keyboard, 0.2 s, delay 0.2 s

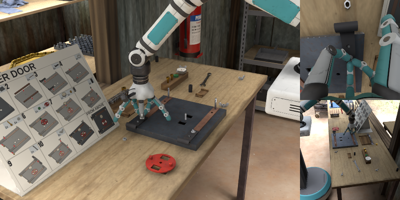R -49 661 1198, 0 100 0, 0 0 100, 9, tips 0 -12 133, 103 -34 137, 8 10 133, -7 11 133, -102 -33 138. Base. Camera 704, -1 44 90, 100 3 0

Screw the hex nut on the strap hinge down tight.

> q4 x1 thumb 0 -2 1 index 1 -1 -1 middle 2 3 2 ring -1 2 2
